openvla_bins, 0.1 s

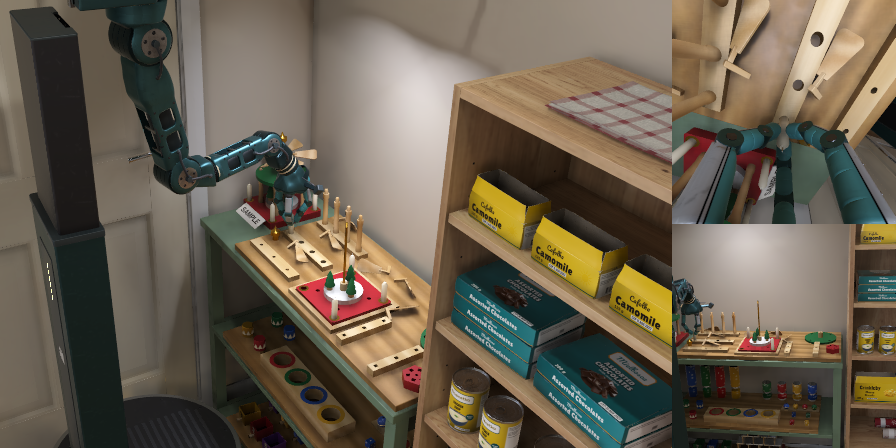R -121 -15 2267, -4 87 50, -92 16 -35, 8, tips 0 -13 152, 10 6 152, -11 6 152. Base. Camera 1193, 4 -87 -50

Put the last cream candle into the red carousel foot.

129 125 120 128 139 134 0 128 128 128 128 128 128 128 128 128 128 128 128
